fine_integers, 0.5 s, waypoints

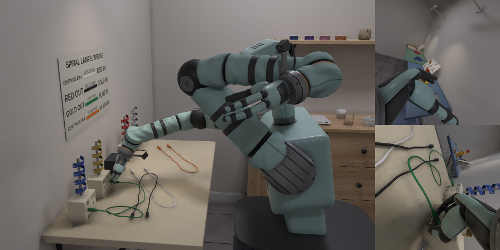R 662 -234 34, 44 0 -90, 0 100 0, 1, tips 15 29 90, 16 47 92, 5 37 54. L 216 380 509, 95 -5 -30, -4 -100 4, 81, tips 13 10 103, 18 -89 104, 3 -89 105. Base. Camera 220 1022 659, 11 -95 -28, -99 -11 0
66243,-23389,3365,3,26897,-46,132,1517,2853,9007,1602,4744,9168,543,3747,5377,21579,38010,50895,24902,-127,18237,8060,1272,1030,10332,1783,-8901,10427,340,-8949,10526,0,0,0

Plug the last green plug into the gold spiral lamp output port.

67239,-23656,3476,42,26888,-45,0,1715,4674,8023,1950,3035,7958,541,3748,5367,21624,37942,50910,24992,-173,18185,8060,1269,1025,10334,1784,-8896,10429,339,-8945,10527,19,35,2
